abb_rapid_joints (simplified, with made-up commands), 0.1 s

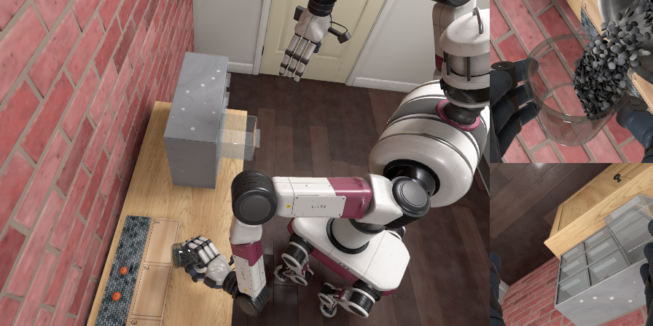R joints 154 -6 50 68 -18 -89 -41, 458 49 501, 0 0 -100, 0 100 0, 126, tips 0 -75 145, 23 74 147, 0 74 147, -23 74 147. L joints 99 34 -35 107 -37 104 -16, 442 572 107, 97 5 -22, -21 56 -80, 64, tips 0 43 145, 23 -36 146, 0 -38 147, -23 -38 147. Torso joints 242. Camera 217 742 1040, 26 -49 -84, -80 -59 9
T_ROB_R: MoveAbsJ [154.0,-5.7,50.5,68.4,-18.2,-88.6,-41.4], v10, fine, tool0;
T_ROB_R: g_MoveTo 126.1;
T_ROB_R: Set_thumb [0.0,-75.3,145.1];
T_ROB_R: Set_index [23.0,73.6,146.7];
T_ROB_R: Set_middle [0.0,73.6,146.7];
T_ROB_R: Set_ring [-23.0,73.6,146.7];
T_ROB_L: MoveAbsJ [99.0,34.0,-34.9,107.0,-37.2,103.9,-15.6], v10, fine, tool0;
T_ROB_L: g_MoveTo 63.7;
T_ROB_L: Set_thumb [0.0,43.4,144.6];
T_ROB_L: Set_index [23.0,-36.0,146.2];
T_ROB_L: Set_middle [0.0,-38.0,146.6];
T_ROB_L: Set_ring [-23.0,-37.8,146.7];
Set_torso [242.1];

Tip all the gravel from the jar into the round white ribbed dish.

T_ROB_R: MoveAbsJ [153.8,-5.8,50.4,68.5,-18.3,-88.4,-41.4], v10, fine, tool0;
T_ROB_L: MoveAbsJ [99.6,34.3,-34.4,107.5,-37.8,103.6,-21.0], v30, fine, tool0;
T_ROB_L: g_MoveTo 48.8;
T_ROB_L: Set_thumb [0.0,7.5,135.0];
T_ROB_L: Set_index [23.0,-16.9,142.2];
T_ROB_L: Set_middle [0.0,-16.1,142.5];
T_ROB_L: Set_ring [-23.0,-15.9,142.5];
